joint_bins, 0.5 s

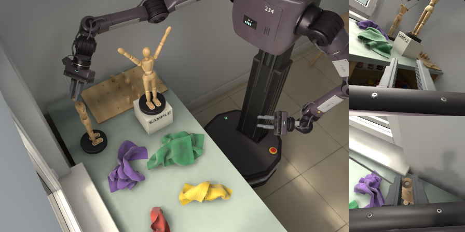R joints 65 32 -18 35 -59 -31 -144, 773 -394 1115, 64 19 -74, 28 -96 0, 17. L joints -22 38 -65 65 56 66 -108, 193 150 841, 64 -76 12, -72 -54 43, 30. Torso joints 864. Base. Camera 1136 502 2207, -42 -40 -82, -68 74 -2

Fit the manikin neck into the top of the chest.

119 132 129 137 128 131 131 21 128 128 128 128 128 128 128 69 128 128 128 128
